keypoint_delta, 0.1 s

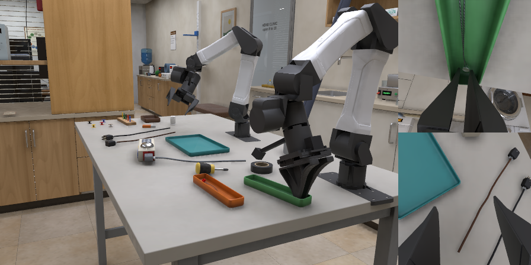R -84 186 1342, -40 73 -55, -87 -49 -2, 75. L 221 288 700, 21 90 -38, 89 -2 46, 13. Camera 307, 0 21 98, 100 -1 0

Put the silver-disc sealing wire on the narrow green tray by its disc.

R500500500 L500500500510500505490500495
